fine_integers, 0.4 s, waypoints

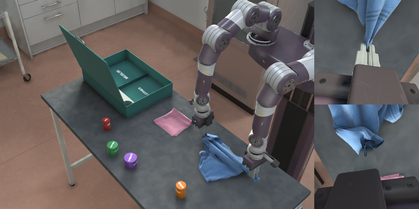R 391 -180 62, -7 9 -99, 100 0 -7, 3. L 398 124 57, -4 8 -100, -99 9 5, 4. Base. Camera 1330 620 1317, -47 -58 -66, -77 64 0
39100,-18021,6176,-21495,-21359,-181,258,39751,12388,5706,-20952,23077,1269,447,0,0,0

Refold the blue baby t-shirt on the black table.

42085,-18925,3418,-21524,-21418,-550,26,42576,12572,3108,-21008,22936,1574,207,-4,1,0
